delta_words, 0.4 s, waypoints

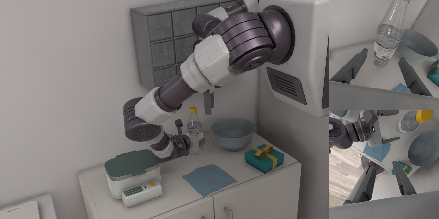R 109 540 1132, 0 100 0, 27 0 96, 44. L 44 716 1234, 31 40 86, 94 0 -34, 84. Camera 1607, -4 42 91, 100 10 0

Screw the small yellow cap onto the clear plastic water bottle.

R right 0 L left 10 near 56 tipaway 0
